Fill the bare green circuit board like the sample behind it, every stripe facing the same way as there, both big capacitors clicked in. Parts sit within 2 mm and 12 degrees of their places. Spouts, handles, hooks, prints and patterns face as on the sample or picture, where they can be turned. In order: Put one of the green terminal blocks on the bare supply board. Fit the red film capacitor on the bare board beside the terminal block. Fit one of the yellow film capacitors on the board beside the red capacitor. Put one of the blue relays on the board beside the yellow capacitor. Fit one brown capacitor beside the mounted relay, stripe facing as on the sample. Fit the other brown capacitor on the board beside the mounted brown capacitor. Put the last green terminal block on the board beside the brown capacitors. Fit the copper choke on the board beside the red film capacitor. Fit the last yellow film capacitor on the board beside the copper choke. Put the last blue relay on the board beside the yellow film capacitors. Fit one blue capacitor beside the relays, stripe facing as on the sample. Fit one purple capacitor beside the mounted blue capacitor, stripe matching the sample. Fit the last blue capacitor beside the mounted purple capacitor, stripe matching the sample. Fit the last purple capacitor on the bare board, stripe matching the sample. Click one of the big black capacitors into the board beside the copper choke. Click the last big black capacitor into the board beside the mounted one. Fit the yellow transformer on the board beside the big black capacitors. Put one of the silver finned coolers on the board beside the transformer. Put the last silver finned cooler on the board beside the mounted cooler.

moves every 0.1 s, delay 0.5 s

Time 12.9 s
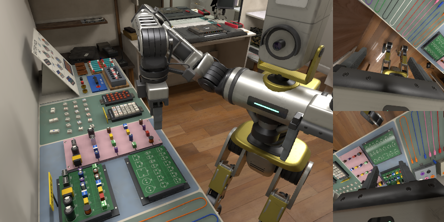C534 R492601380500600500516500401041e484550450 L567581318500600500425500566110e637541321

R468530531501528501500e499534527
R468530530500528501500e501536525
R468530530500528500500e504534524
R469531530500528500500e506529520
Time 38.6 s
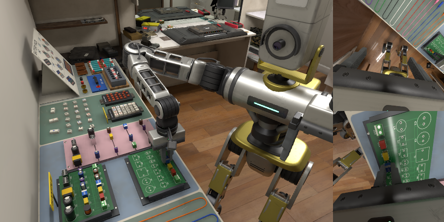C534 R501653394500600500409500459014e470584458 L567581318500600500425500566110e637541321

R500501500501500500510
R500501500501500500508
hold
hold
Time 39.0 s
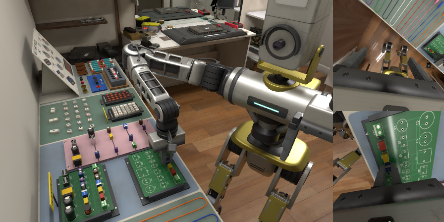C534 R501655394500600500409500459014e470584458 L567581318500600500425500566110e637541321

R499499500
R499493501
R498487503499502500500
R495486512499512500500
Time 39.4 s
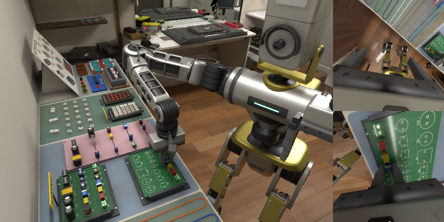C534 R501655394500600500409500459022e470584457 L567581318500600500425500566110e637541321

R490487522500525500503
R487491528500538500500
R486495530500547500500
R485498531501549500500
R485499531501550500500
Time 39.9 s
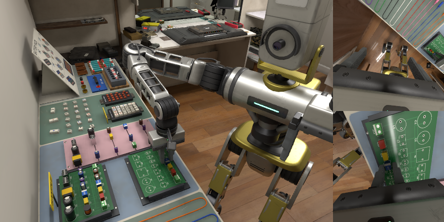C534 R500652395500600500408500460022e470584459 L567581318500600500425500566110e637541321

R485499531501550500500
R485500532500550500503
R485501532500550500500e529526530
R486501531501550500500e527527524
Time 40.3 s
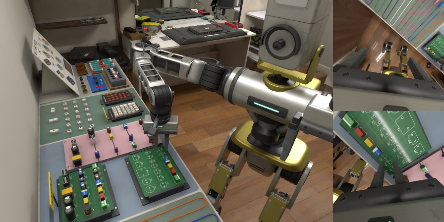C534 R495648406500600499401500513025e476590476 L567581318500600500425500566110e637541321

R486500530501549500500
R485501531501549500500e528514521
R485502532500550500500e528502518
R485502531501550500500e526495518
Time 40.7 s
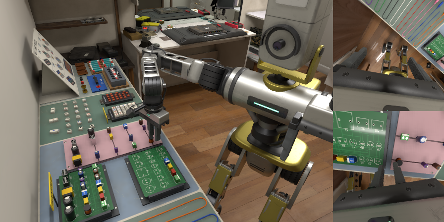C534 R488648420500600499438501578028e486599492 L567581318500600500425500566110e637541321

R485502531501550500500e524491515
R486502530500548501500e523491512
R488503526500541501500e520496510
R490505521500532500500e514500506
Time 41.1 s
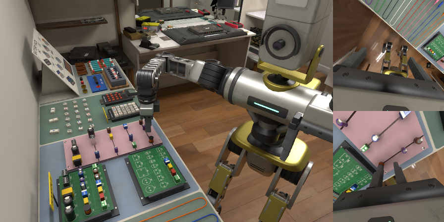C534 R482648434500600499509500600028e499609502 L567581318500600500425500566110e637541321

R494507513501518500500e508502503
R497507506
R499504502500500500500
R500502500
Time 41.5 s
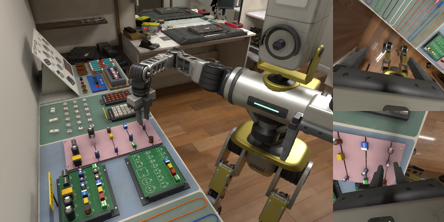C534 R475649448500600500575500566028e511606509 L567581318500600500425500566110e637541321

R500501500
hold
hold
hold
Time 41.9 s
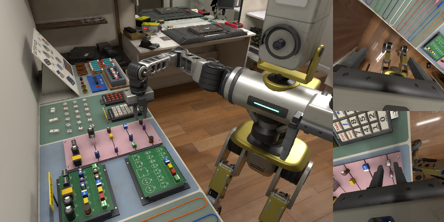C534 R472652454500600500591500540028e515607511 L567580318500600500425500566110e637541321

R500507499
R500513499
R500513500
R500511500
R500506500
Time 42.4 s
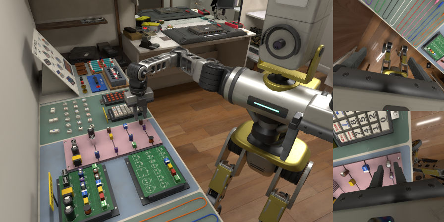C534 R472652454500600500591500541028e515607511 L567581318500600500425500566110e637541321

hold
hold
R500500500500500500472
hold
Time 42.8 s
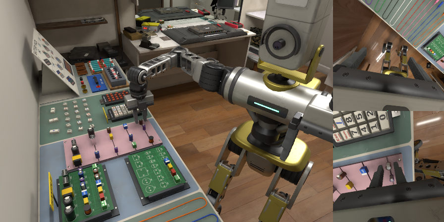C534 R472657454500600500591500541028e515606511 L567581318500600500425500566110e637541321

hold
hold
hold
hold
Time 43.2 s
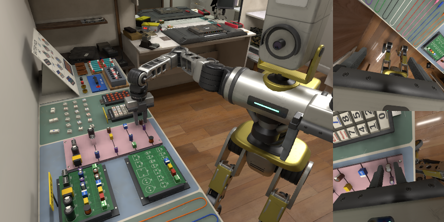C534 R472658454500600500591500541028e516606512 L567581318500600500425500566110e637541321

R500494500
R500486499500498500500
R503480494500487500500e494503497
R506478488500475500500
R509482481500463500500
R512488474500454500500e479495490
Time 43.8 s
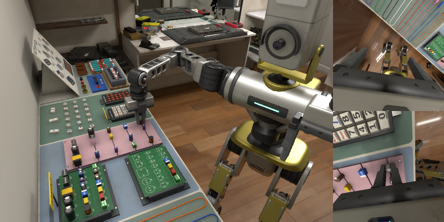C534 R472658454500600500591500541014e516606512 L567581318500600500425500566110e637541321

R513494471500450500500e478496490
R514497470500450500500e476495487
R515499470500450500500e475493486
R515500470500450500500e474492483
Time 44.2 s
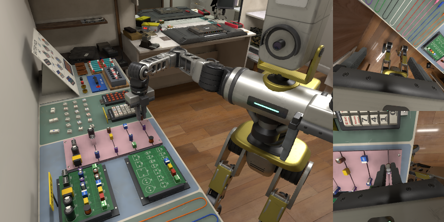C534 R474649450500600500577500564014e513606511 L567581318500600500425500566110e637541321

R514501470500450499500e473491481
R514501469500450499500e472491478
R514502469500451500500
R514502470499451500500
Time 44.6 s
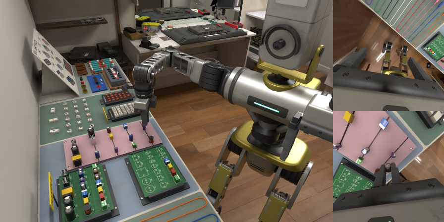C534 R480647437499600500512500599014e503604506 L567581318500600500425500566110e637541321

R515503470499450499500
R514503470500450500500
R514504471500450500500
R513505472500452499500
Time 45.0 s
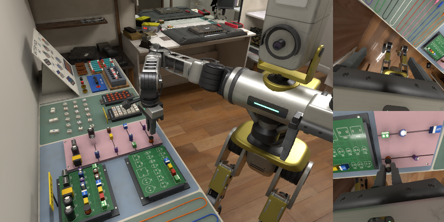C534 R486647424500600501440499580014e491600497 L567581318500600500425500566110e637541321

R511505475499459499500
R509506480499468500500e490493474
R506507489499482500500e495495485
R502506495e498500494
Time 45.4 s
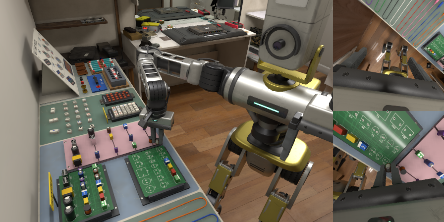C534 R493648411500600501401499516014e479595483 L567581318500600500425500566110e637541321

R501504499500500500500
R500502499
R500501500
hold
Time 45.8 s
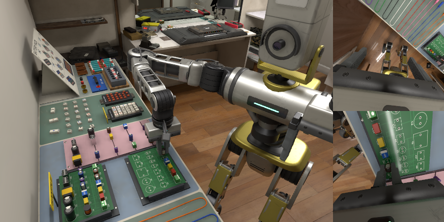C534 R497651401500600500408500460014e472592469 L567581318500600500425500566110e637541321

hold
hold
R500501500
R500503500
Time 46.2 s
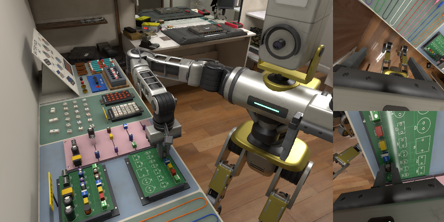C534 R498653400500600500409500459014e472592467 L567581318500600500425500566110e637541321

R500506500
R500508500
R500505500
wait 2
R500501500500500500510
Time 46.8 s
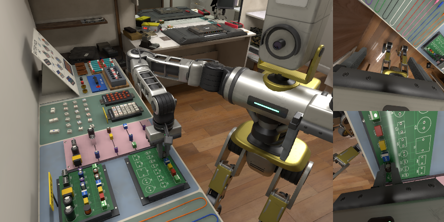C534 R498653400500600500409500459014e472592467 L567581318500600500425500566110e637541321

R500501500500500500509
hold
hold
R499493500
R498481501
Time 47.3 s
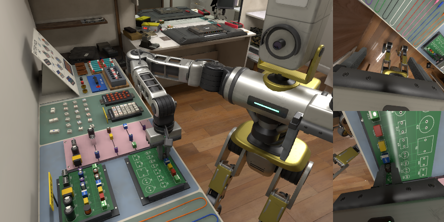C534 R498655400500600500409500459014e472593467 L567581318500600500425500566110e637541321

R489475508
R474478518
R463485525500500500503
R459493529
